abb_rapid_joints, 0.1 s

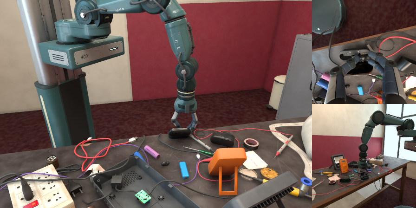R joints 3 -16 71 93 0 17 -22, 524 69 37, 0 0 -100, 82 57 0, 18, tips 0 -17 122, 10 16 123, -10 15 123. Torso joints 769. Camera 834 -552 477, -52 73 -44, 82 57 -2
MoveAbsJ [3.2,-16.3,70.6,92.5,0.3,16.7,-21.9], vmax, fine, tool0;
g_MoveTo 17.5;
Set_thumb [0.0,-16.8,121.7];
Set_index [9.7,15.6,123.3];
Set_middle [-9.7,14.6,122.9];
Set_torso [768.7];

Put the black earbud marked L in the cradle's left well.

MoveAbsJ [3.3,-16.3,70.7,92.5,0.3,16.5,-22.0], vmax, fine, tool0;
g_MoveTo 19.3;
Set_thumb [0.0,-18.4,121.7];
Set_index [9.7,17.1,123.3];
Set_middle [-9.7,16.1,122.9];
